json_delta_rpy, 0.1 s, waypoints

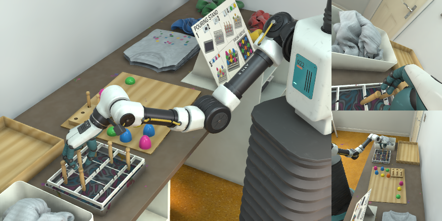R 683 -218 121, 8 -5 -100, 100 -4 8, 24, tips 15 27 124, 24 66 125, 5 66 125, -10 41 59, -22 41 54. Base. Camera 921 855 1025, -36 -75 -56, -90 43 0

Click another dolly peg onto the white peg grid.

{"arm": {"position": {"x": -14.0, "y": -71.8, "z": 27.9}, "rotation": {"roll": 0.0, "pitch": 0.2, "yaw": 0.1}, "grip": 0.26, "thumb": {"thumb_x": 0.1, "thumb_y": -1.1, "thumb_z": 0.0}, "index": {"index_x": -0.9, "index_y": 0.0, "index_z": 0.4}, "middle": {"middle_x": 1.0, "middle_y": 0.4, "middle_z": 0.0}, "ring": {"ring_x": 0.0, "ring_y": -0.6, "ring_z": 4.2}, "little": {"little_x": 0.6, "little_y": -1.1, "little_z": 3.2}}, "base": {"forward": -0.2, "left": 0.0, "turn_left": 0.1}}
